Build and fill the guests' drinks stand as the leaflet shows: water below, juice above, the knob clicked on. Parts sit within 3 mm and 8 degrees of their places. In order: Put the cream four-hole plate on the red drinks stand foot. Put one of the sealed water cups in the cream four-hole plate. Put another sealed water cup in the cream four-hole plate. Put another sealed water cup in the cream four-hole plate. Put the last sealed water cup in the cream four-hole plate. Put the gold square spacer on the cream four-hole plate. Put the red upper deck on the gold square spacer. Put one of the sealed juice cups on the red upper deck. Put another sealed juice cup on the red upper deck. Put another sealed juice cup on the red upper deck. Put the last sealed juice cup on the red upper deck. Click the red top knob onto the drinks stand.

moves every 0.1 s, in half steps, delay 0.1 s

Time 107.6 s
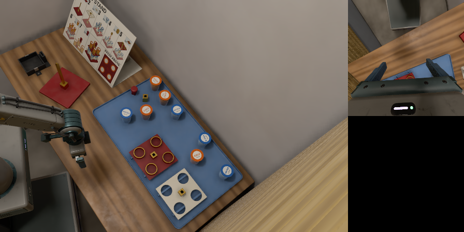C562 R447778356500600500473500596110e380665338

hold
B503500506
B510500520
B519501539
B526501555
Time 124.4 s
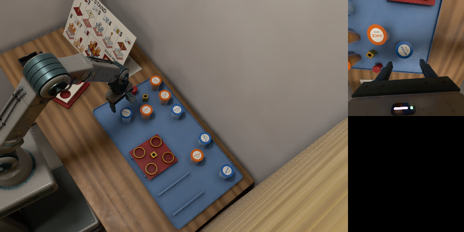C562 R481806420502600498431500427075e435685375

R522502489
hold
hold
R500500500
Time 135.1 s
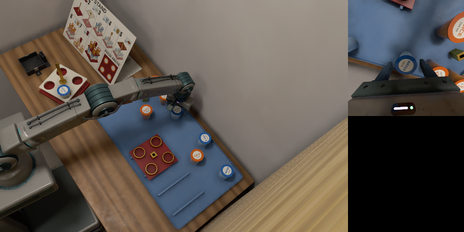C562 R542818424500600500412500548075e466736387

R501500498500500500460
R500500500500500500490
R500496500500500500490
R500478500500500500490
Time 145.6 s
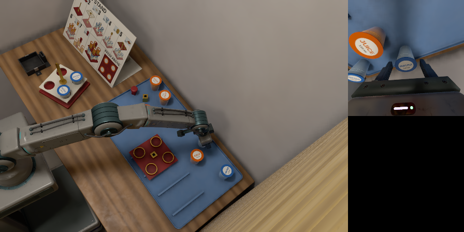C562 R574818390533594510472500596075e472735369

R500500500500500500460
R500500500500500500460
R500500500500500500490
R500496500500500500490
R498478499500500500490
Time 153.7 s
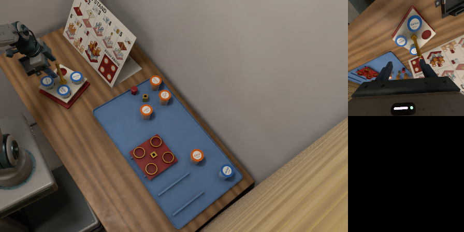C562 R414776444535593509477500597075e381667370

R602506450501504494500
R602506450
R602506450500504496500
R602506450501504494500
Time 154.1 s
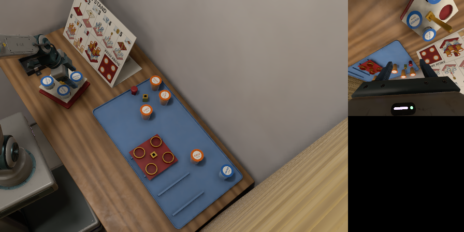C562 R435777433538592508479500598075e386666367

R602506450501504494500
R603506451501504494500
R603506451
R603506451500502496500
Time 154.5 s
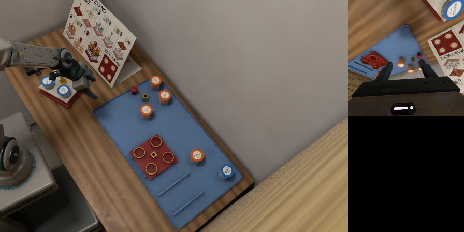C562 R457779422542590508482500598075e390667367

R603504451501504494500
R602506450501504494500
R602506450501504494500
R603506449500504496500
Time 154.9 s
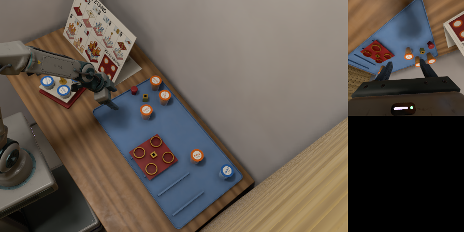C562 R478780412545589507484500599075e398668371

R603504451500504496500
R603504451501504494500
R603506453
R602506450502502496500
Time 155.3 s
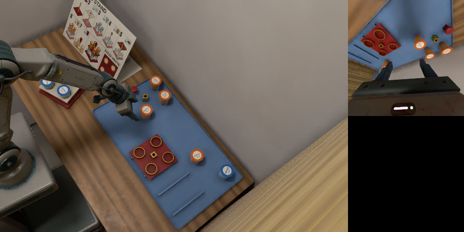C562 R500781401548587506487500599075e410672372

R603506449501504494500
R602506450501504494500
R601504452501504494500
R602504450501504494500
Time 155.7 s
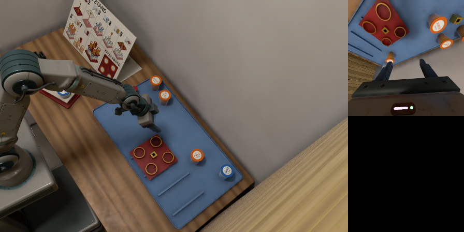C562 R521783390551586506489500599075e425677369

R602506450
R603506451500502496500
R604506449501504494500
R602504450501504494500
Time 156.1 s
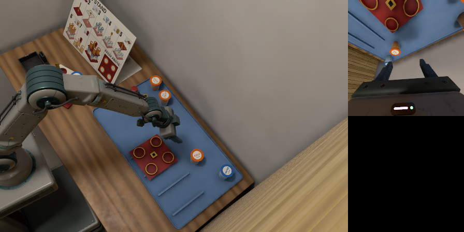C562 R542784380554584505491500600075e439684363

R601504452501504494500
R602506450501504494500
R602506450500504496500
R602506450500504496500
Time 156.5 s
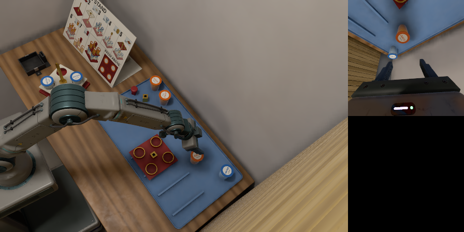C562 R564785369557582503494500600075e453695357

R602506450501502494500
R599516451501502494500
R594532455501504494500
R575556466
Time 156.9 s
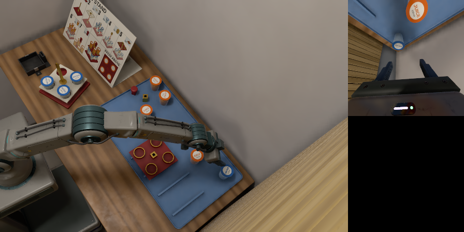C562 R585787358560580503496500600075e466713351

R548576478
R524576490499500497500
R510560499
R504536502
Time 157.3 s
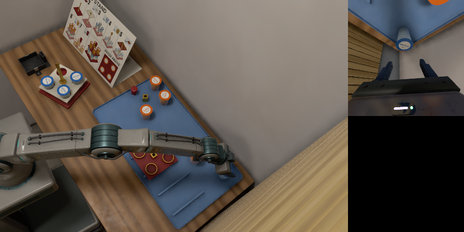C562 R596801352561579502498500600075e475733349

R499516502
R499504502
hold
R500500500
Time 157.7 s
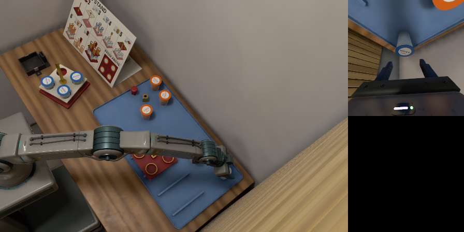C562 R596806353561579502497500600075e476736349

hold
hold
R501516498
R501532498
R501544498
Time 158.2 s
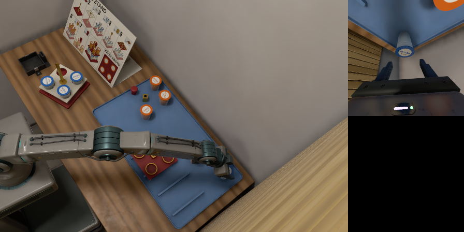C562 R597808352561579502497500600075e476737349

R501544498
R500536500
R500528500
hold
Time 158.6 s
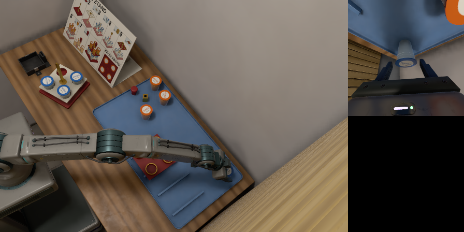C562 R597816352561579502497500600075e477742349

R500504500
hold
hold
R500500500500500500460
R500500500500500500460
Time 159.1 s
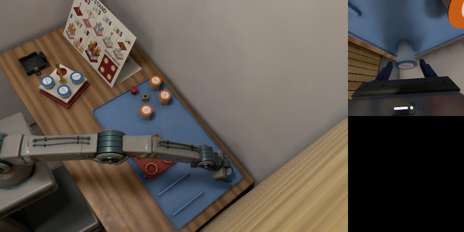C562 R597817352561579502497500600075e477743349

R500500500500500500460
R498500499500500500490
R498488499500500500490
R500468500500500500490
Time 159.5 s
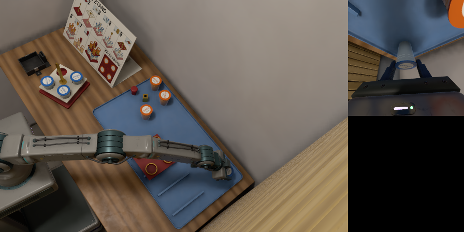C562 R597817352561579502497500600056e477743349

R498436504
R493412510500502500500
R479404523500506500500
R461414543500508500500
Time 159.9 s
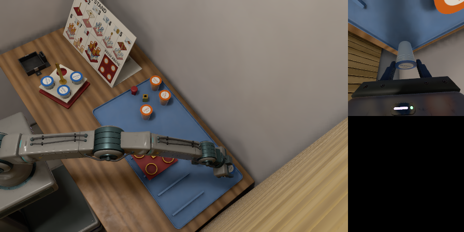C562 R596806353561579501498500600056e475735349

R445438564500510500500
R434462576500514500500
R429480582500516500500
R426488583499516502500
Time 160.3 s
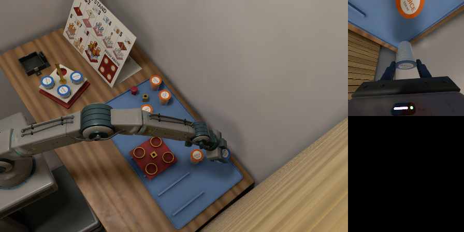C562 R586792365562579497505500600056e467716360

R426490583499514502500
R426490583500514500500
R425490585500516500500
R425490585499516502500
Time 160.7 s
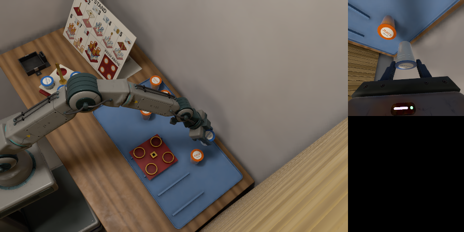C562 R571790382561579491516499599056e455706379

R426490583499516502500
R423492579500516500500
R420492577500514500500
R416490575498514499500
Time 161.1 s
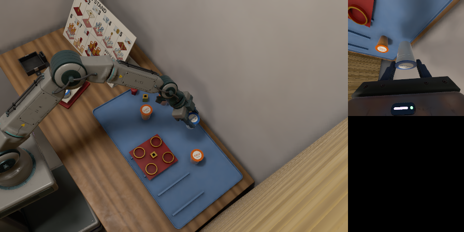C562 R555788400559579484527499596056e442703396

R414488572497516501500
R411488568499516502500
R409490564500516500500
R408490562500516500500
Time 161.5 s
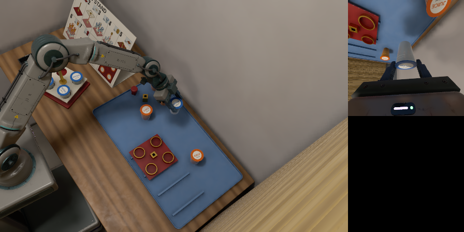C562 R537786415557579477538500593056e427701408

R405490558500516500500
R402490552499516502500
R399490548499516502500
R397490547500516500500
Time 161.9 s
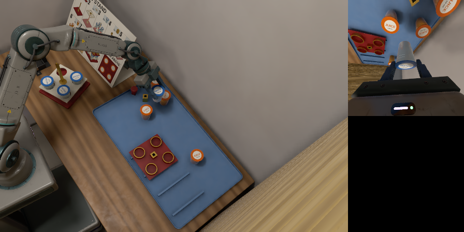C562 R517784428554579471548500588056e411700415

R395492543500516500500
R395490539500516500500
R393490538499516502500
R393490538499516502500
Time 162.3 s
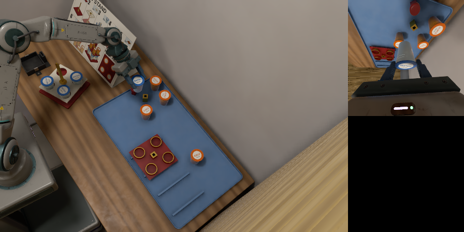C562 R496782437551579465558499582056e395699419

R395490539498516499500
R396488537498516499500
R393490538500514500500
R393490538499514502500
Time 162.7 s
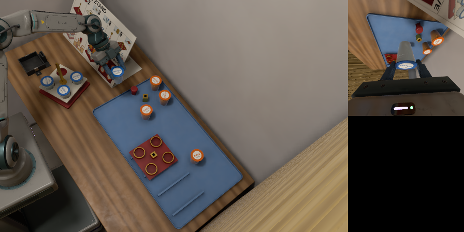C562 R473779446546578459567500574056e382699420

R393490538500516500500
R395490539500516500500
R393490538500516500500
R393490538499516502500
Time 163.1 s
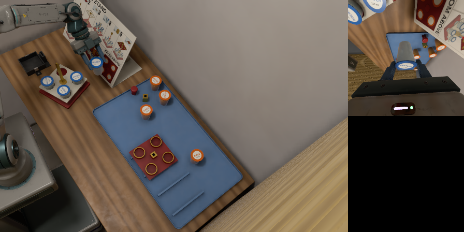C562 R451777454542579454574499567056e371700419

R393490538499516502500
R395490539500516500500
R395496539500514500500
R395504539500514500500
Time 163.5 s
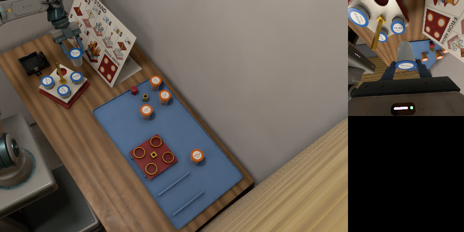C562 R429775462536579450582500558056e363703420

R408528532499514502500
R430564524499512502500
R460590515
R483596507
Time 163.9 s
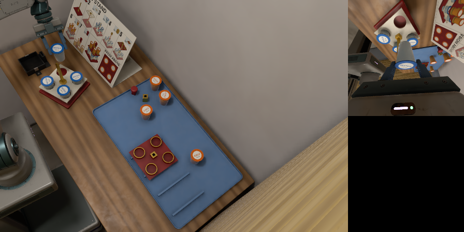C562 R409781470531579446587500550056e357710423

R497582501
R501560498
R500536500
R500516500
